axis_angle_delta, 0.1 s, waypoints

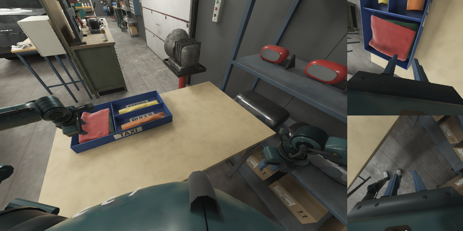R 378 -316 131, 6 -1 -100, 5 -100 1, 36. L 400 489 178, 34 24 -91, -75 -52 -41, 40. Base. Head 10 45. Camera 109 14 628, 70 12 -71, 17 -98 0

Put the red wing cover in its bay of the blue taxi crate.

right position: 0.0 0.0 -0.1
left position: -2.5 -3.6 1.4; rotation: -0.55 0.83 -0.01 3.0; gripper: 5.2
base: 0.0 0.0 0.0
head: 0.2 0.0
